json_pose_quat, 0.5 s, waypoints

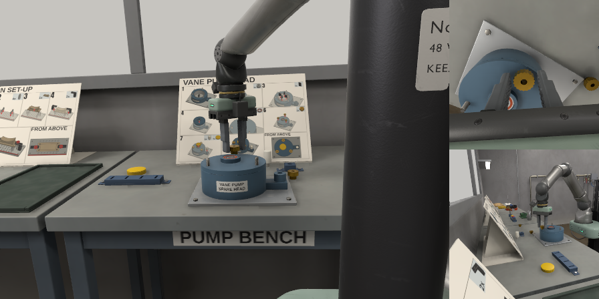R 558 270 97, 0 0 -100, 58 -82 0, 35. Camera -237 225 272, 97 9 -22, 8 -100 -4
{"arm": {"position": [0.558, 0.270, 0.097], "rotation": [0.001, 0.953, 0.303, -0.001], "gripper": 0.035}}

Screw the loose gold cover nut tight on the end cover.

{"arm": {"position": [0.557, 0.270, 0.097], "rotation": [0.001, 0.641, 0.767, 0.001]}}
